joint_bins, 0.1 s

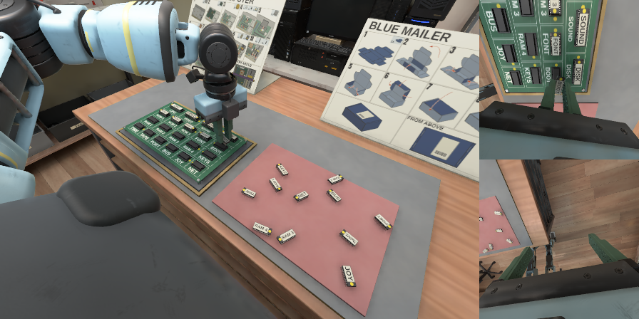R joints 151 57 -86 102 -65 115 -128, 436 -317 283, 0 0 -100, 0 -100 0, 110. L joints 148 61 -119 109 101 -82 121, 480 341 69, 0 0 -100, 97 -23 0, 15. Torso joints 369. Base. Head 39 46. Camera 190 51 411, 53 44 -73, 63 -77 0

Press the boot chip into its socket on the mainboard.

128 128 128 128 128 128 128 255 126 130 130 129 126 128 138 19 128 128 128 128 128 128
